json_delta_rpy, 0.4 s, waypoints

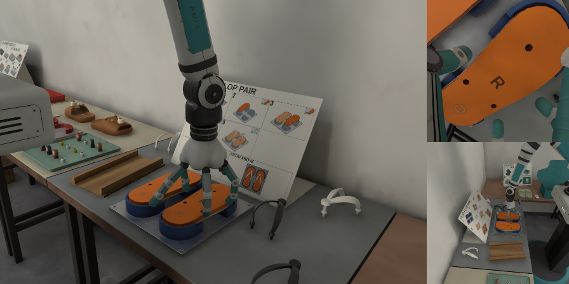R 480 -90 63, 2 1 -100, -5 -100 -1, 103, tips 0 -60 147, 112 -36 130, 36 48 146, -35 48 146, -112 -37 129. Base. Camera -12 -563 459, 69 63 -36, 68 -73 3

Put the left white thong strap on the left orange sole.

{"arm": {"position": {"x": -0.4, "y": 0.2, "z": 25.6}, "rotation": {"roll": -0.2, "pitch": 0.8, "yaw": 0.0}, "grip": 0.66, "thumb": {"thumb_x": 0.0, "thumb_y": -0.2, "thumb_z": -0.1}, "index": {"index_x": 2.7, "index_y": -0.7, "index_z": -2.2}, "middle": {"middle_x": 0.3, "middle_y": 0.3, "middle_z": 0.4}, "ring": {"ring_x": -0.3, "ring_y": 0.2, "ring_z": 0.0}, "little": {"little_x": 0.9, "little_y": 0.3, "little_z": 1.1}}}
